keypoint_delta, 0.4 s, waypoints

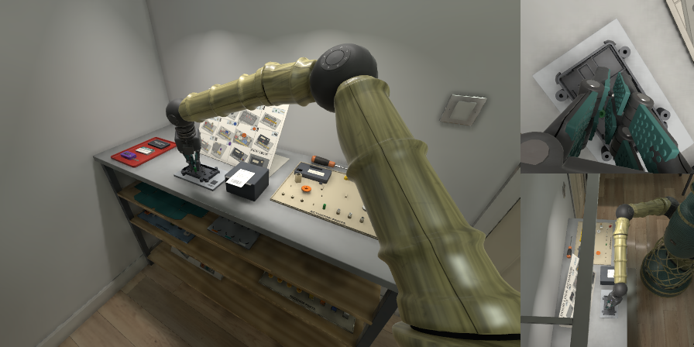R -258 433 733, -5 95 31, 98 0 18, 8. Base. Camera 490, 0 55 83, 100 0 0

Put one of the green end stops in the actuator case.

R500505500508500502492500499 B500500500
